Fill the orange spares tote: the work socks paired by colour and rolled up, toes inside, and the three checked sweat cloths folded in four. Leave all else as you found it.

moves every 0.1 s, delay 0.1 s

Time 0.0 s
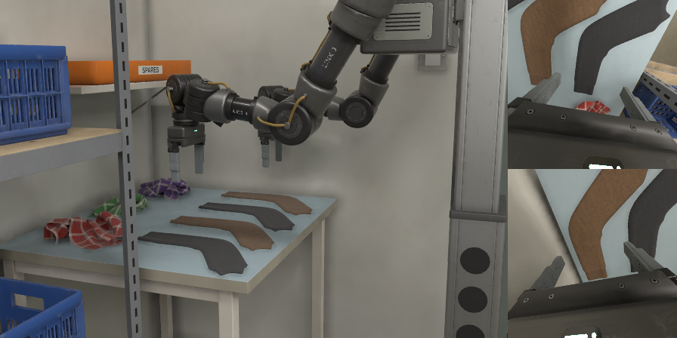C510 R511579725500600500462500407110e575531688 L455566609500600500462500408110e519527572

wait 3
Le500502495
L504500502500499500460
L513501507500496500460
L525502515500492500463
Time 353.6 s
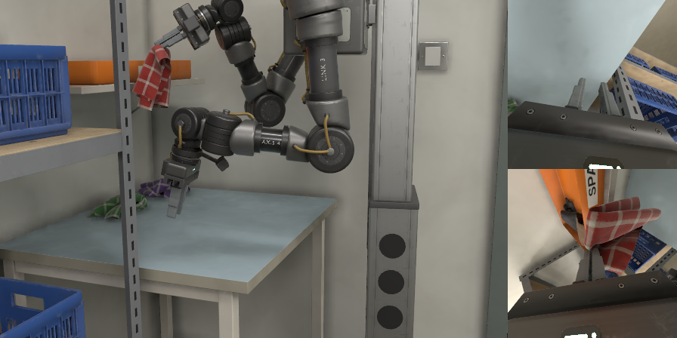C510 R433489647416551481552585495002e506530679 L449582578477597506478500402026e536540560

R508553498499501489500
R508553498499501489500
R509552498498502489500
R511552499499502489500
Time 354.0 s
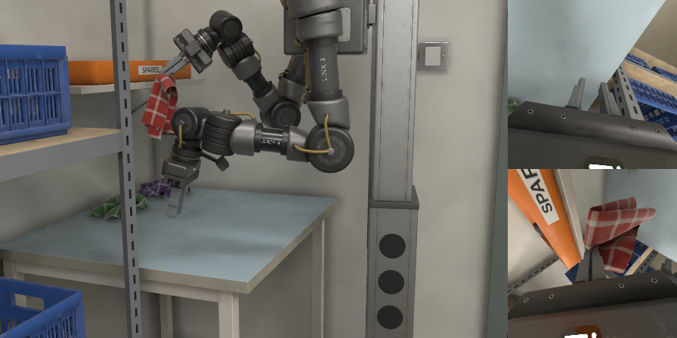C510 R435507646423561482563578493002e515534682 L449582578477597506478500402026e536540560

R518549501499502490500
R526547503499502490500
R531544504499502490500
R532543504499502490500
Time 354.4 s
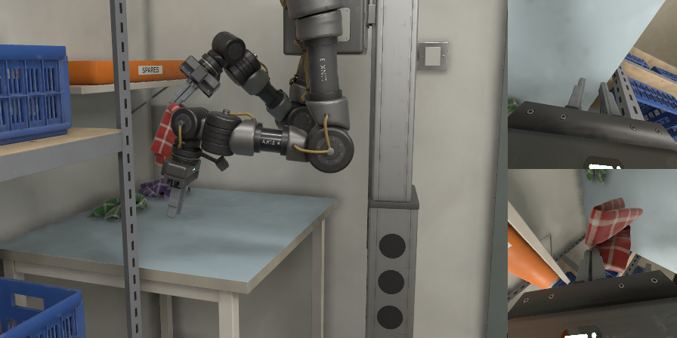C510 R444528647432572483573567489002e531539688 L449582578477597506478500402026e536540560

R532542503499502490500
R532541503499502491500
R535539501499502491500
R538537499499502492500
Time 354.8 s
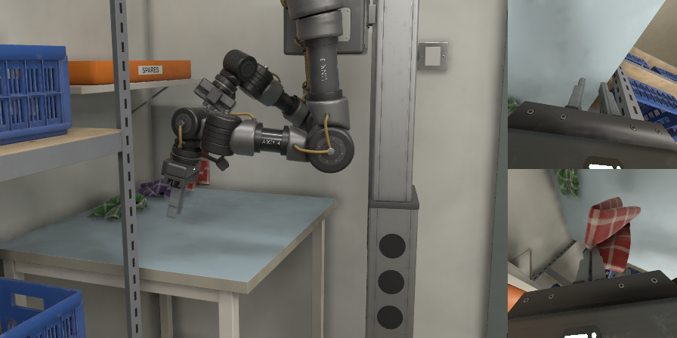C510 R457544648441579484581557486002e544541695 L449582578477597506478501402026e536540560

R540535498499502493500
R539534498499501493500
R533529498499501494500
R525522497499501495500
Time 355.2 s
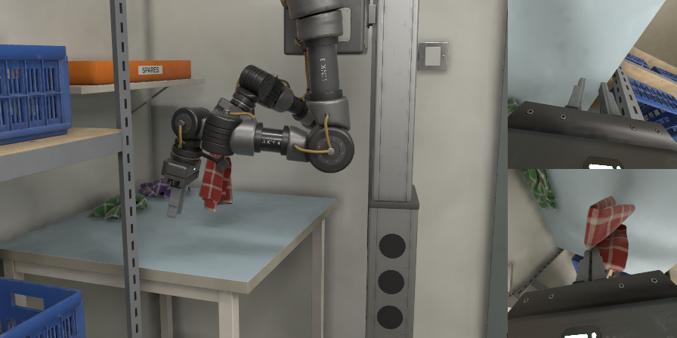C510 R472557648448584484585550483002e549538708 L449582578477597506478500402026e536540561

R515513498
R509509498499500498500
R504504499
R502502500500500499500
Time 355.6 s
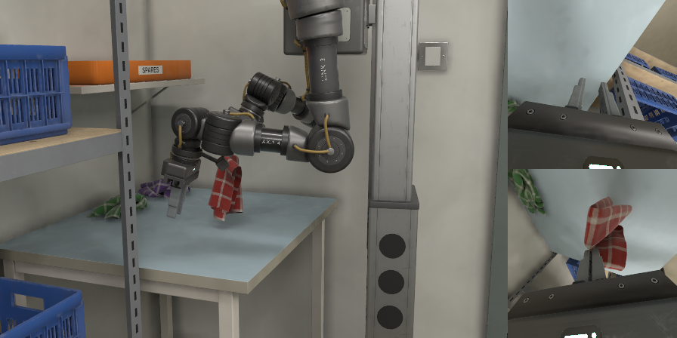C510 R476561647450585484586547483002e548537713 L449582578477597506478500402026e536540560

hold
hold
hold
hold
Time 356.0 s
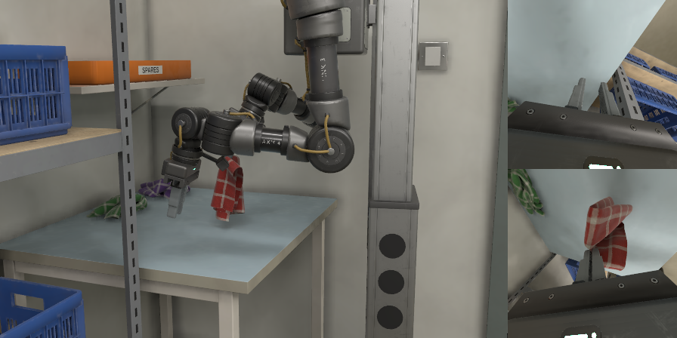C510 R476561647451586484587547483002e549537712 L450582578477597506478500402026e536540560

hold
hold
hold
hold
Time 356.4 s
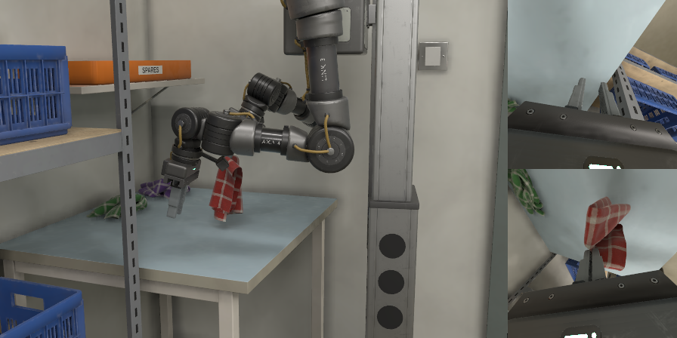C510 R476561647451585484587547483002e549537712 L449582578477597506478500402026e536540560

hold
hold
hold
hold
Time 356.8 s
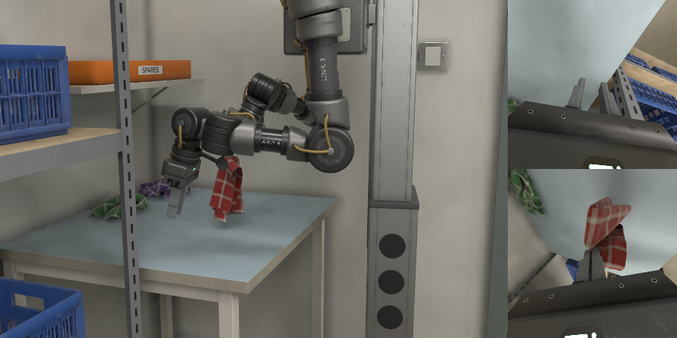C510 R476561647451585484587547483002e549537712 L449582578477597506478500402026e536540560

hold
hold
hold
hold
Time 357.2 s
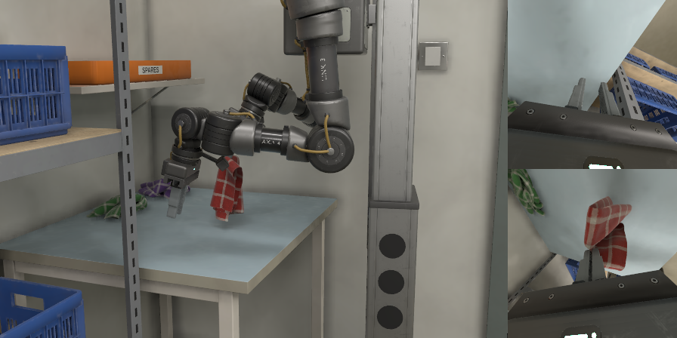C510 R476561647451585484587547483002e549537712 L449582578477597506478500402026e536540560

hold
hold
hold
hold
